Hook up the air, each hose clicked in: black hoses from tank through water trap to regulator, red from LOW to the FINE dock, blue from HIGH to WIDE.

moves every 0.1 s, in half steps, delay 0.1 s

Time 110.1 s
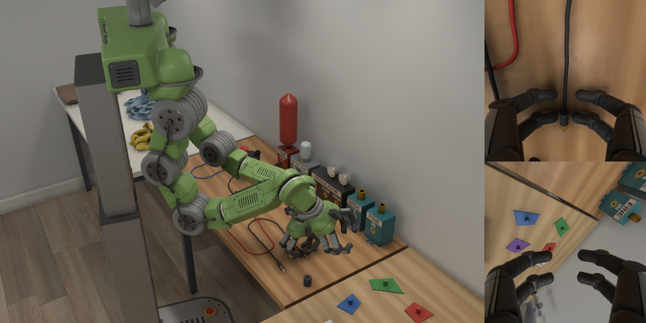C530 R564714505565576504540461583033t518475631i518525631m482525631r482475631e457699525 L537763550500600500591500541022t518520629i518483629m482483629r482517629e474685592

Lt500502502i500495503m500495503r500505503
Lt500505503m500491504r500508504
Lt500505503m500491503r500509504
Lt500504502m500493502r500505502
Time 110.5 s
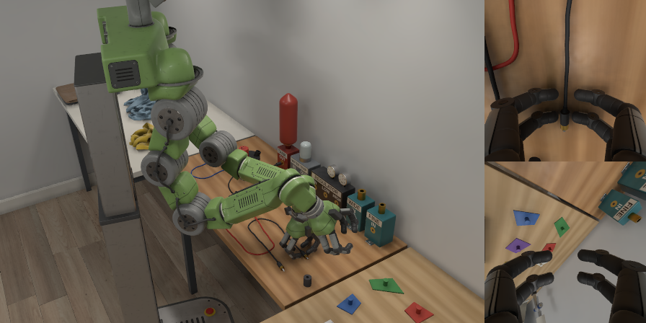C530 R564714505565576504540461583033t518475631i518525631m482525631r482475631e457699525 L537763550500600500591500541022t518520630i518482630m482481630r482519630e473685592

Lt500494501i500504501m500503501r500496501
Lt500493500
Li500505500m500505500r500495500
Lt500497500i500505500m500505500r500495500
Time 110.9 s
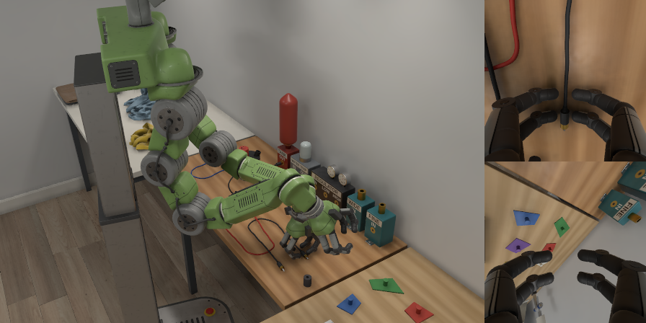C530 R564714505565576504540461583033t518475631i518525631m482525631r482475631e457699525 L537763550500600500591500541015t518515631i518484631m482482631r482517631e473685592

Lt500498500i500505500m500505500r500495500
Li500505500m500505500r500495500
Lt500497500i500505500m500502500r500499500
Lt500497500i500505500m500499500
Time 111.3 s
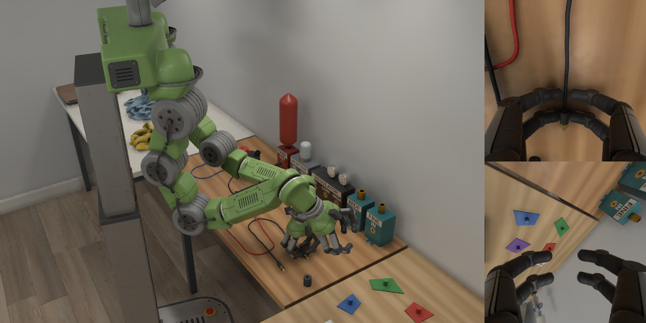C530 R564714505565576504540461583033t518475631i518525631m482525631r482475631e457699525 L537763550500600500591500541007t518512630i518489630m482486631r482513631e473685592

Lt500496500i500505500
Lt500496500i500505500
Li500505500
Lt500498500i500501500
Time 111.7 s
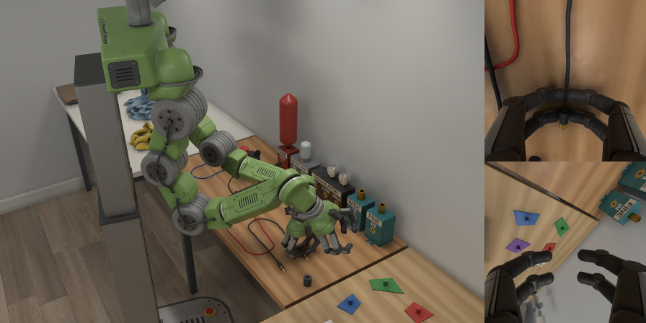C530 R564714505565576504540461583033t518475631i518525631m482525631r482475631e457699525 L537763550500600500591500541001t518509631i518492631m482485631r482513631e473685592

Lt500492494i500514491m500514492r500486492
Lt500484487i500525480m500526482r500475482
Lt500478481i500532469m500532473r500469472
Li500531471m500531475r500470474
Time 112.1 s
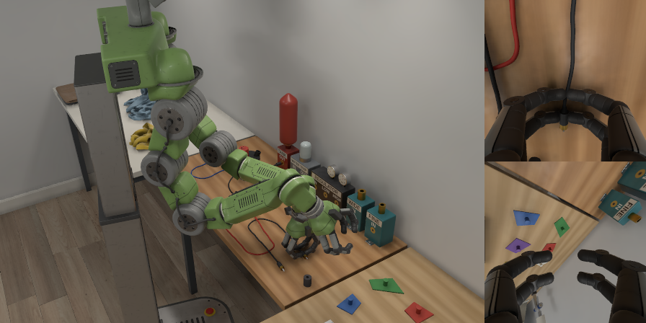C530 R564714505565576504540461583033t518475631i518525631m482525631r482475631e457699525 L537763550500600500591500541000t518508630i518494630m482487629r482510629e474685592

L498496503t500479483i500531472r500470476
L498486503
L499474502
L497466500
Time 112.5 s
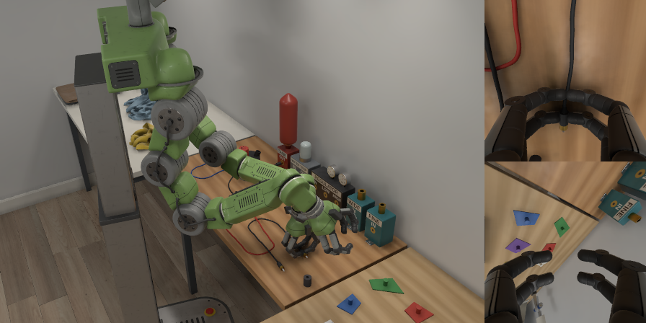C530 R564714505565576504540461583033t518475631i518525631m482525631r482475631e457699525 L537762550500600500591500541000t518508629i518494629m482487628r482510628e473685592

L500466500
L497472500
L499480502
hold
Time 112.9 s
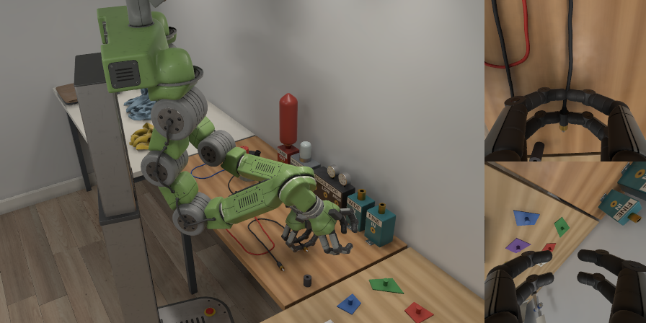C530 R564714505565576504540461583033t518475631i518525631m482525631r482475631e457699525 L536755550500600500591500541000t518508629i518494630m482487628r482510628e472685593

hold
hold
hold
L498484506496496492500
L497468513491492483500
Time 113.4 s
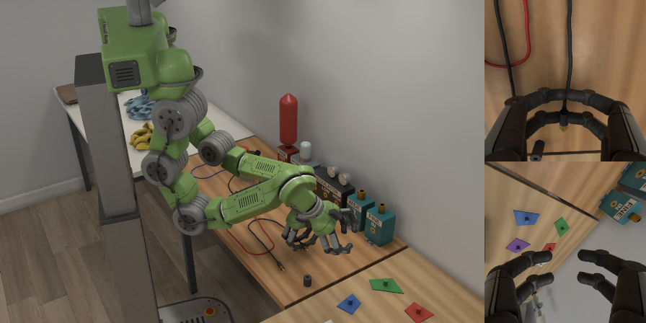C530 R564714505565576504540461583033t518475631i518525631m482525631r482475631e457699525 L537755550501600500591500541000t518508629i518494629m482487628r482510628e472685593

L497448520483488474500
L498430529476482466500
L499410537472478458500
L500394546468476454500
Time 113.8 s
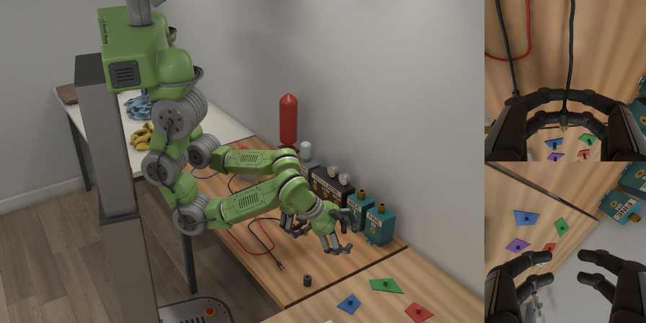C530 R564714505565576505540461583033t518475631i518525631m482525631r482475631e457699525 L537742555523596487584487552000t518508629i518494630m482487628r482510628e460692602

L500386551469478458500
L503384554475480465500
L504384557480482471500m500531476
L506386561486484479500
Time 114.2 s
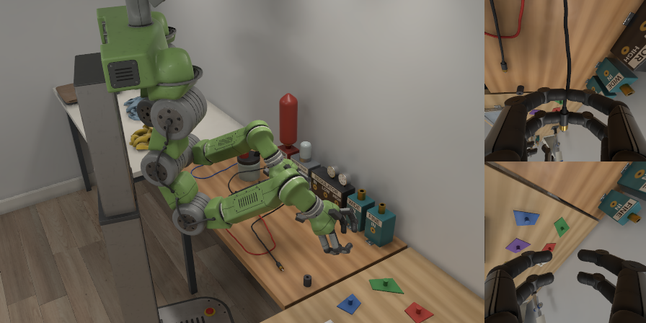C530 R564714505565576505540461583033t518475631i518525631m482525631r482475631e457699525 L538718565552581475569476568000t518508629i518494630m482487628r482510628e444697613

L506386563493486487500
L508386565497486490500
L506386563499486492500
L506386561498484493500
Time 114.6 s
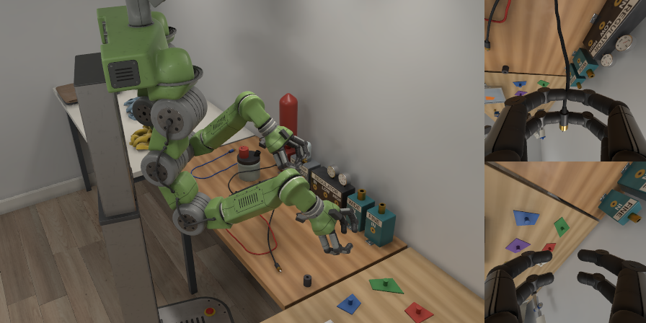C530 R564714505565576504540461583033t518475631i518525631m482525631r482475631e457699525 L540693579563574477559473576000t518508629i518494630m482487629r482510628e443694615

L505388552491480493500
L502390540482476488500
L499394524473474486500
L497398513466472486500
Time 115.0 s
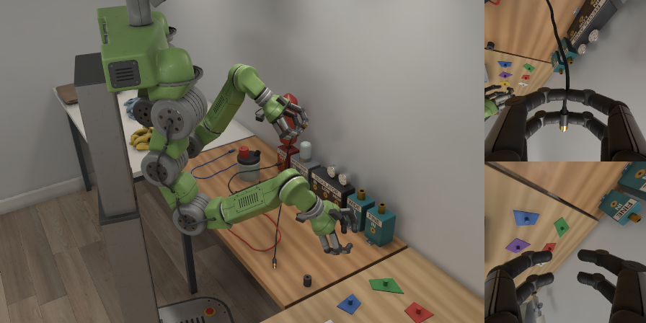C530 R564714505565576504540461583033t518475631i518525631m482525631r482475631e457699525 L541669589572567480545478587000t518508629i518494630m482487629r482510628e450689615

L498406506466474486500
L498412503468480485500
L496422502477488487500
L496432502486494489500
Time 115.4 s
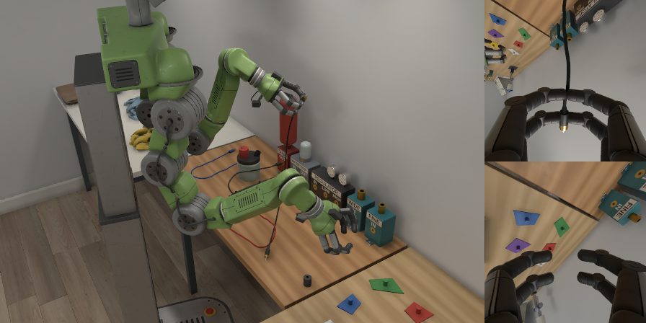C530 R564714505565576504540461583033t518475631i518525631m482525631r482475631e457699525 L541649590582553478528496596000t518508629i518494630m482487629r482510628e456685613

L497440500492496491500
L497446500496498492500
L497448500498500493500
L496448502498500493500
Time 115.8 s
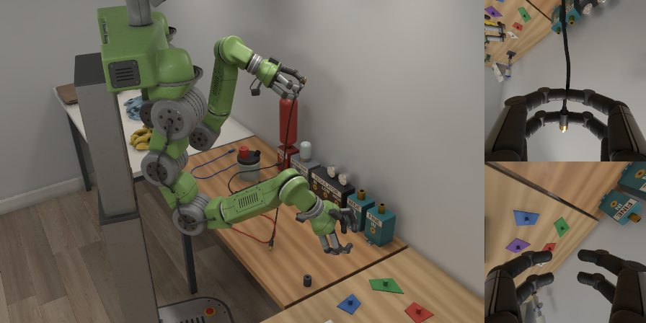C530 R564714505565576504540461583033t518475631i518525631m482525631r482475631e457699525 L541637590585547477526500597000t518508629i518494630m482487629r482510628e461680611

L496448502498500493500
L496448502498500493500
L497448500498502493500
L497450500499500492500
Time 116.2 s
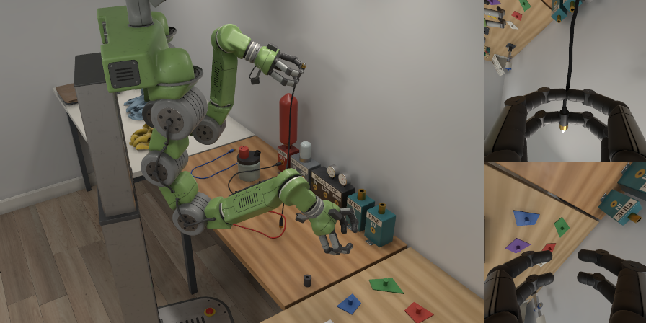C530 R564714505565576504540461583033t518475631i518525631m482525631r482475631e457699525 L541625590587543477526500597000t518508629i518494630m482487629r482510628e466674610

L496456502
L496462502499500494500
L497476500
hold
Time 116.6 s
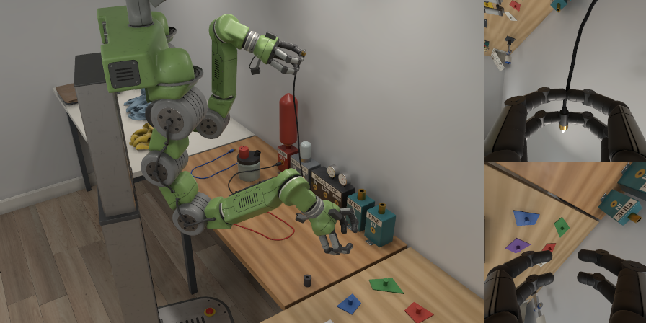C530 R564714505565576504540461583033t518475631i518525631m482525631r482475631e457699525 L541617590589539476526500597000t518508629i518494630m482487629r482510628e470668609

L496498502
hold
hold
hold
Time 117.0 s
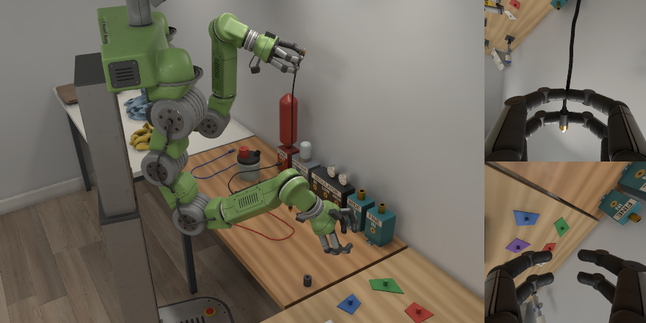C530 R564714505565576504540461583033t518475631i518525631m482525631r482475631e457699525 L541616590589539476526500597000t518508629i518494630m482487629r482510628e470667609

hold
hold
hold
hold
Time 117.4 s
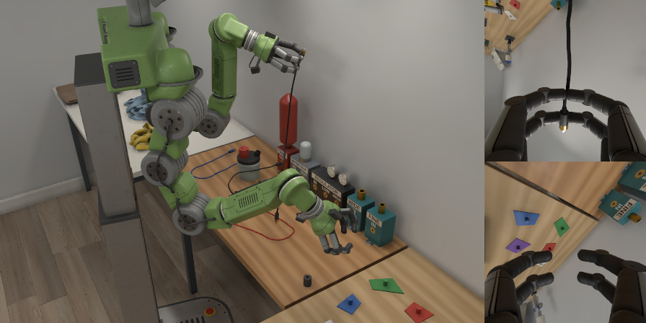C530 R564714505565576504540461583033t518475631i518525631m482525631r482475631e457699525 L541616590589539476526500597000t518508629i518494630m482487629r482510628e470667609

hold
hold
hold
hold
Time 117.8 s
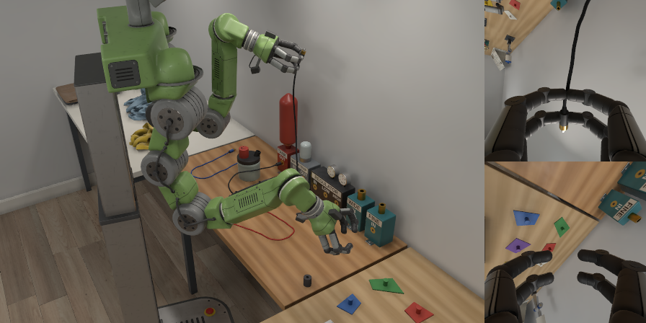C530 R564714505565576504540461583033t518475631i518525631m482525631r482475631e457699525 L541616590589539476526500597000t518508629i518494630m482487629r482510628e470667609

hold
hold
hold
hold
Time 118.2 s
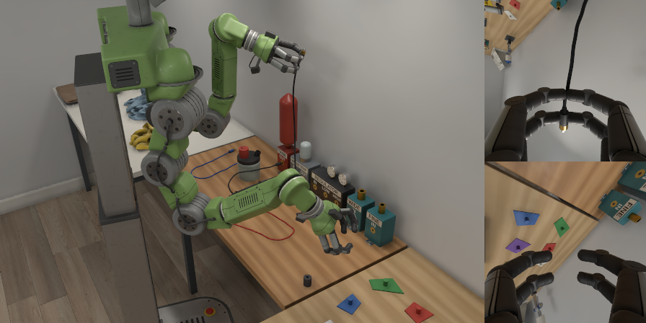C530 R564714505565576504540461583033t518475631i518525631m482525631r482475631e457699525 L541616590589539476526500597000t518508629i518494630m482487629r482510628e470667609

hold
hold
hold
hold
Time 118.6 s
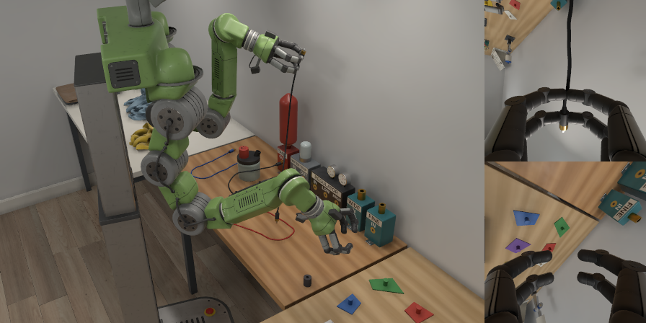C530 R564714505565576504540461583033t518475631i518525631m482525631r482475631e457699525 L541616590589539476526500597000t518508629i518494630m482487629r482510628e470667609

hold
hold
hold
hold
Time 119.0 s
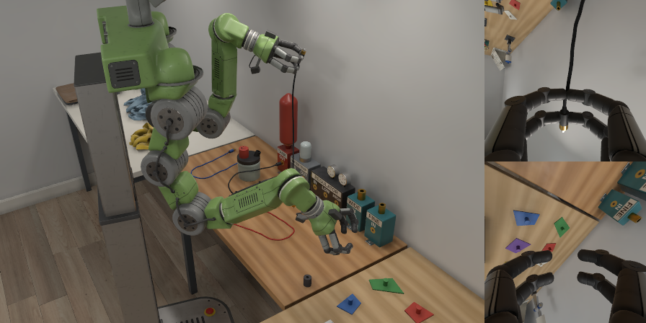C530 R564714505565576504540461583033t518475631i518525631m482525631r482475631e457699525 L541616590589539476526500597000t518508629i518494630m482487629r482510628e470667609

hold
hold
hold
hold
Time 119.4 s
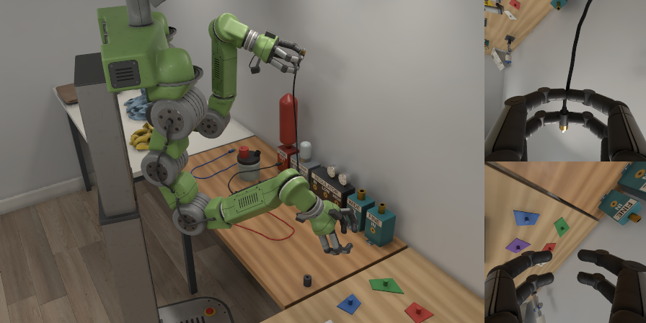C530 R564714505565576504540461583033t518475631i518525631m482525631r482475631e457699525 L541616590589539476526500597000t518508629i518494630m482487629r482510628e470667609

hold
hold
hold
hold
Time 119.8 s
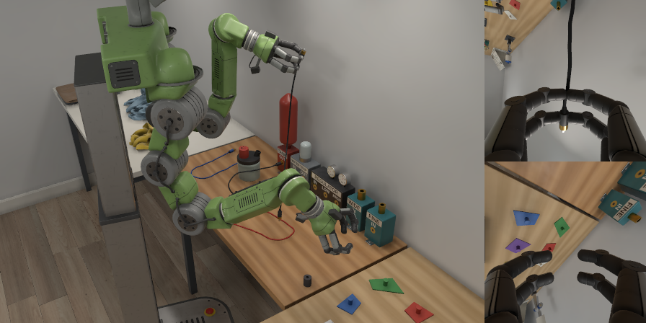C530 R564714505565576504540461583033t518475631i518525631m482525631r482475631e457699525 L541616590589539476526500597000t518508629i518494630m482487629r482510628e470667609

hold
hold
hold
hold
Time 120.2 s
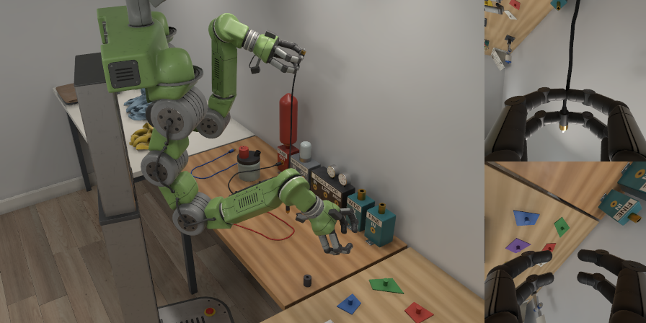C530 R564714505565576504540461583033t518475631i518525631m482525631r482475631e457699525 L541616590589539476526500597000t518508629i518494630m482487629r482510628e470667609

hold
hold
hold
hold
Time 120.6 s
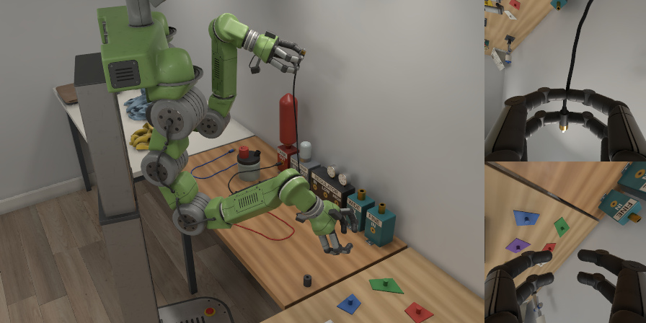C530 R564714505565576504540461583033t518475631i518525631m482525631r482475631e457699525 L541616590589539476526500597000t518508629i518494630m482487629r482510628e470667609

hold
hold
hold
hold
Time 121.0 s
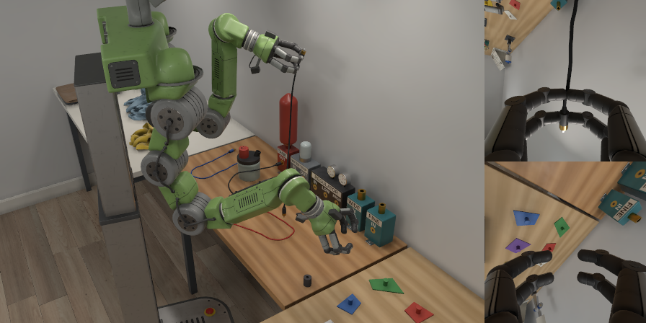C530 R564714505565576504540461583033t518475631i518525631m482525631r482475631e457699525 L541616590589539476526500597000t518508629i518494630m482487629r482510628e470667609

hold
hold
hold
hold
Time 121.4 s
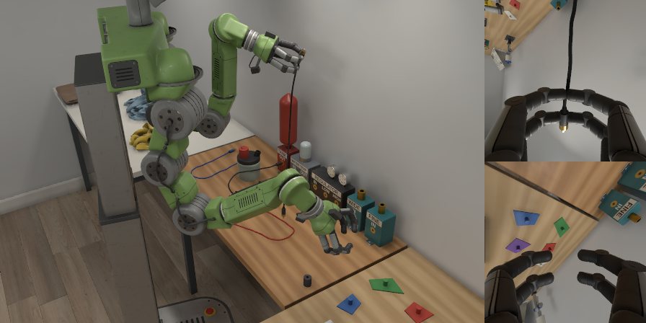C530 R564714505565576504540461583033t518475631i518525631m482525631r482475631e457699525 L541616590589539476526500597000t518508629i518494630m482487629r482510628e470667609

L498498499
L507498491499502502500e502496497
L518500481e509494492
L529500467499504502500e520494485
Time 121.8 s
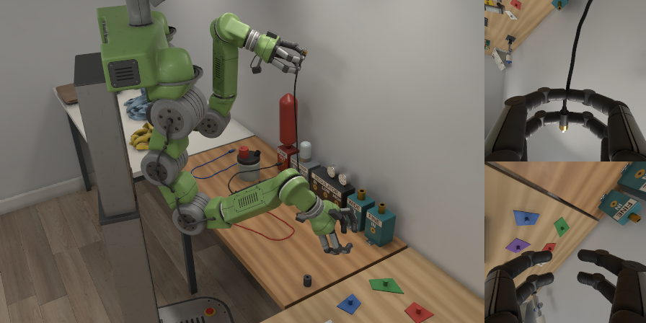C530 R564714505565576504540461583033t518475631i518525631m482525631r482475631e457699525 L542616588589539475527500596000t518508629i518494630m482487629r482510628e471667609

L539500457497506500500e523494480
L549496447497506500500
L556498439496506502500
L556502435496508502500
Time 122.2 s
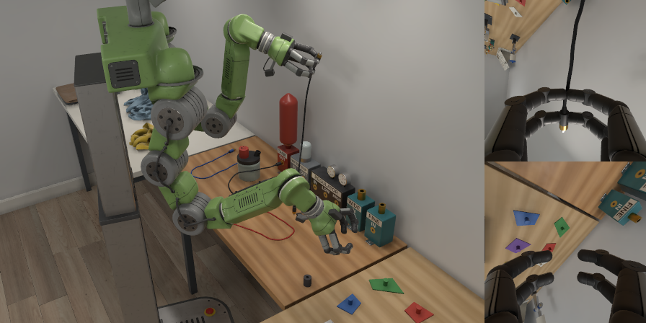C530 R564714505565576504540461583033t518475631i518525631m482525631r482475631e457699525 L553616578587540472530502595000t518508629i518494630m482487629r482510628e475665605

L554510438496508502500
L547530448495506506500
L534554460495504509500
L512574482496500512500
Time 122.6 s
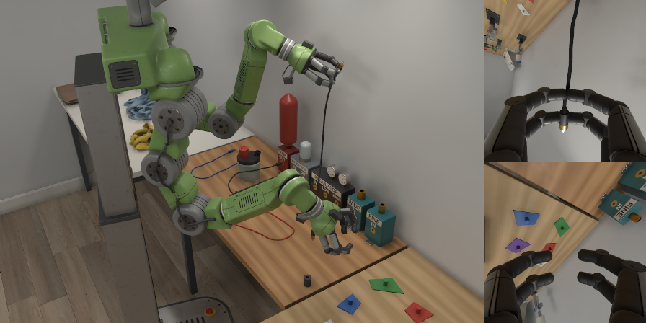C530 R564714505565576504540461583033t518475631i518525631m482525631r482475631e457699525 L564622565584543467534506594000t518508629i518494630m482487629r482510628e481663599

L493582502494496513500
L479586517494494513500
L470590525496492515500
L460590532495490519500
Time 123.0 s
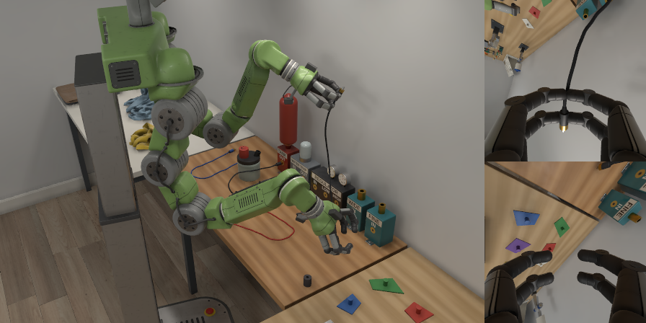C530 R564714505565576504540461583033t518475631i518525631m482525631r482475631e457699525 L563640566580550467530513594000t518508629i518494630m482487629r482510628e476673601

L452590538493488522500
L443588547490484525500
L434588555489480527500
L430588559490476528500
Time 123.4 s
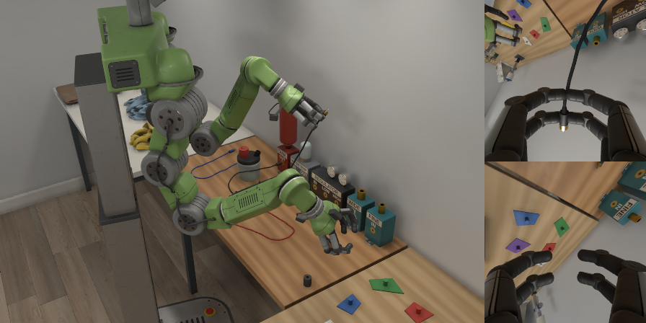C530 R564714505565576505540461583033t518475631i518525631m482525631r482475631e457699525 L552660574574561472518523596000t518508629i518494630m482487629r482510628e465683607

L430588559490476528500
L433586556490474525500
L435586553489472524500
L442580548487472520500
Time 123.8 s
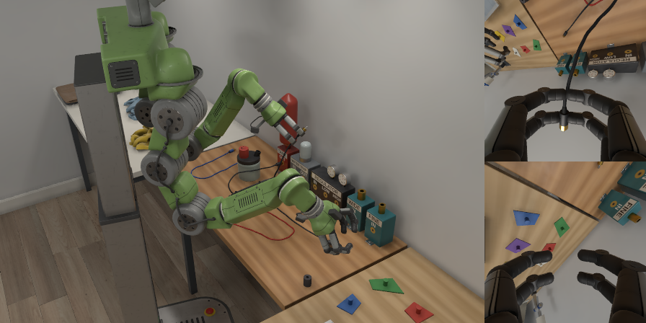C530 R564714505565576505540461583033t518475631i518525631m482525631r482475631e457699525 L537679587567572479495532594000t518508629i518494630m482488629r482510628e449691614

L449572542486474517500
L460560532489476514500
L469550526490480510500
L475538519492484507500
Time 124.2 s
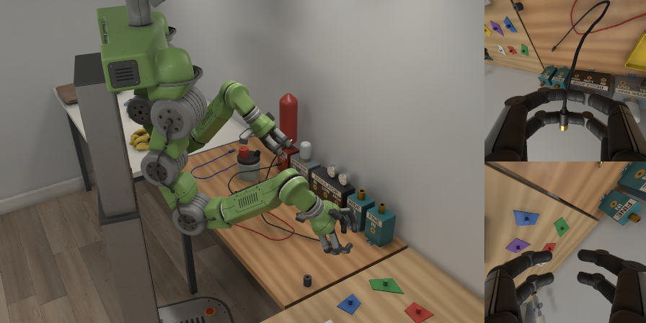C530 R564714505565576504540461583033t518475631i518525631m482525631r482475631e457699525 L527694595562577484473540588000t518508629i518494630m482488629r482510628e434696619

L482524514496488505500
L489512507498494503500
hold
hold
